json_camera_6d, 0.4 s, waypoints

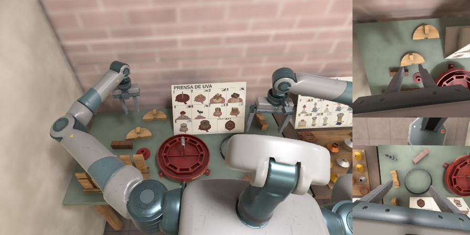R 388 51 871, 5 70 71, -99 -5 12, 128. L -240 -33 1065, 5 70 71, 99 -11 4, 50. Base. Camera 925, -5 -70 -71
{"right": {"position": [0.388, 0.051, 0.871], "rotation": [-0.119, 0.712, -0.692, -0.992, -0.053, 0.117], "gripper": 0.128}, "left": {"position": [-0.240, -0.033, 1.065], "rotation": [-0.102, -0.706, 0.701, 0.993, -0.109, 0.036], "gripper": 0.050}, "base": [0.000, 0.000, 0.000]}

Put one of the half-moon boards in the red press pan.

{"right": {"position": [0.388, 0.051, 0.871], "rotation": [-0.119, 0.712, -0.692, -0.992, -0.053, 0.116], "gripper": 0.128}, "left": {"position": [-0.237, -0.014, 1.084], "rotation": [0.699, -0.534, 0.476, 0.713, 0.472, -0.518], "gripper": 0.050}, "base": [0.000, 0.000, 0.000]}
